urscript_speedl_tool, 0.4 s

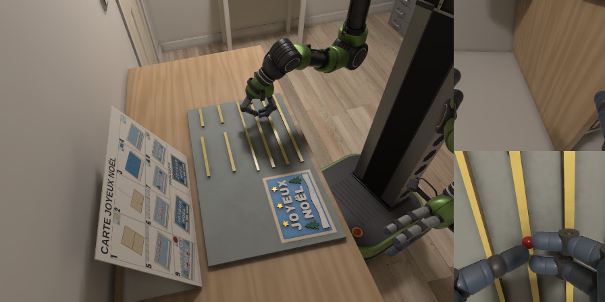R 40 736 784, -6 100 -1, 99 6 14, 0, tips 0 -9 129, 12 11 131, -12 6 129. L 285 632 266, -85 34 -40, 31 94 15, 126, tips 0 75 145, 12 -74 147, -12 -74 147. Base. Camera 776, -7 76 65, 100 9 0

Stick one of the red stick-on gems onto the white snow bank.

speedl(in_tool([-0.176, 0.041, -0.015, -0.01, 0.00, 0.01]), a=5) # right
rq_move(254) # right
set_thumb([0.000, 0.000, 0.000]) # right
set_index([0.000, -0.003, -0.002]) # right
set_middle([0.000, 0.000, 0.000]) # right
speedl(in_tool([0.000, 0.000, 0.000, 0.00, 0.00, 0.00]), a=5) # left
rq_move(0) # left
set_thumb([0.000, 0.000, 0.000]) # left
set_index([0.000, 0.000, 0.000]) # left
set_middle([0.000, 0.000, 0.000]) # left
set_base([0.000, 0.000, 0.000])
